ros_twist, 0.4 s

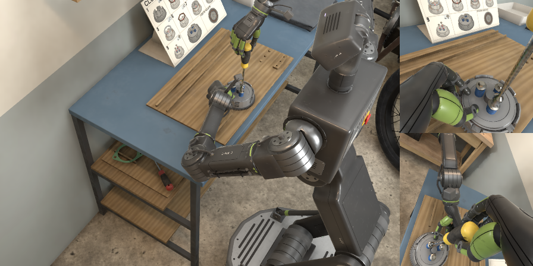R 403 -208 274, 1 0 -100, 31 95 0, 24, tips 15 26 124, 21 66 125, 4 64 125, -13 59 122, -28 61 110. L 442 -183 56, -21 -61 -76, -94 33 -1, 10, tips 19 -28 124, 17 -63 125, 7 -44 73, -10 -41 65, -21 -39 59. Base. Camera -167 980 1434, 34 -53 -78, -84 -55 1

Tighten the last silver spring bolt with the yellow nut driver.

right_twist: {linear: {x: 0.042, y: -0.005, z: 0.043}, angular: {x: -0.02, y: -0.01, z: -0.13}}
right_gripper: {position: 0.009}
right_thumb: {thumb_x: -0.001, thumb_y: 0.004, thumb_z: -0.001}
right_index: {index_x: -0.001, index_y: -0.003, index_z: -0.001}
right_middle: {middle_x: 0.000, middle_y: 0.000, middle_z: 0.000}
right_ring: {ring_x: 0.000, ring_y: 0.000, ring_z: 0.000}
right_little: {little_x: 0.000, little_y: 0.000, little_z: 0.000}
left_twist: {linear: {x: 0.000, y: 0.000, z: 0.000}, angular: {x: 0.00, y: 0.00, z: 0.00}}
left_gripper: {position: 0.013}
left_thumb: {thumb_x: 0.000, thumb_y: 0.000, thumb_z: 0.000}
left_index: {index_x: 0.000, index_y: 0.000, index_z: 0.000}
left_middle: {middle_x: 0.000, middle_y: 0.000, middle_z: 0.000}
left_ring: {ring_x: 0.000, ring_y: 0.000, ring_z: 0.000}
left_little: {little_x: 0.000, little_y: 0.000, little_z: 0.000}
cmd_vel: {linear: {x: 0.000, y: 0.000}, angular: {z: 0.000}}
